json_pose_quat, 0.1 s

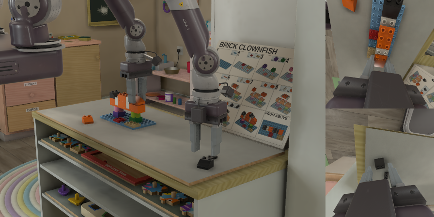R 358 -481 60, 0 0 -100, -30 95 0, 46. L 448 -57 99, 0 0 -100, 100 3 0, 31. Base. Camera -455 -1345 472, 60 76 -25, 79 -62 -1
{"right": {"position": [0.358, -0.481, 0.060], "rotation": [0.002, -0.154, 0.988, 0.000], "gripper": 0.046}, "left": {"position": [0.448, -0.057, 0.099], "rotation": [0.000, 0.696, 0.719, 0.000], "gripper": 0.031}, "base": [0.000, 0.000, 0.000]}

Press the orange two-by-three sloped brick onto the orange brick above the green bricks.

{"left": {"position": [0.448, -0.057, 0.091], "rotation": [0.000, 0.695, 0.719, 0.000], "gripper": 0.001}}
